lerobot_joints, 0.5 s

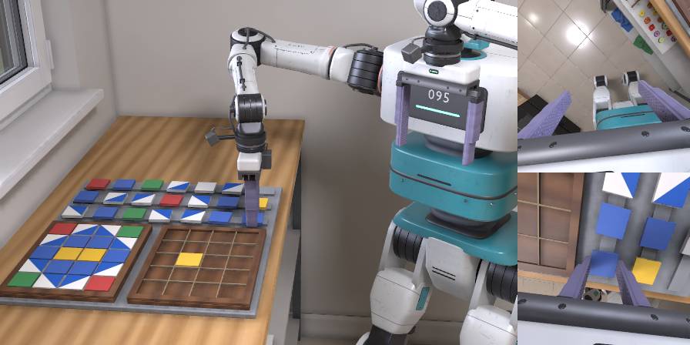R joints 112 72 -119 122 91 -79 100, 369 -322 33, 0 0 -100, -78 -62 0, 47. L joints 129 29 -86 113 -49 97 -92, 295 79 283, 0 0 -100, 0 -100 0, 128. Torso joints 351. Base. Camera 1394 681 787, -66 -63 -41, -68 73 -2
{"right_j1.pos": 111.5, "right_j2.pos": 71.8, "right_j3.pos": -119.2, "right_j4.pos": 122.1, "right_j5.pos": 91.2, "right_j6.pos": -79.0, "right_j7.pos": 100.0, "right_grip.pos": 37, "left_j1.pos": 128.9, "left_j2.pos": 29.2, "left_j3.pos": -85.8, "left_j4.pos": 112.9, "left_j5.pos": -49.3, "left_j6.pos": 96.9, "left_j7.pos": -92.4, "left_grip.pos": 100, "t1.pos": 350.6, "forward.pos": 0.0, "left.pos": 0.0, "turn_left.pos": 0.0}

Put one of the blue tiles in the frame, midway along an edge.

{"right_j1.pos": 113.0, "right_j2.pos": 66.8, "right_j3.pos": -116.0, "right_j4.pos": 118.2, "right_j5.pos": 95.8, "right_j6.pos": -81.7, "right_j7.pos": 101.0, "right_grip.pos": 33, "left_j1.pos": 128.9, "left_j2.pos": 29.2, "left_j3.pos": -85.8, "left_j4.pos": 112.9, "left_j5.pos": -49.4, "left_j6.pos": 96.9, "left_j7.pos": -92.4, "left_grip.pos": 100, "t1.pos": 350.7, "forward.pos": 0.0, "left.pos": -0.1, "turn_left.pos": 0.0}
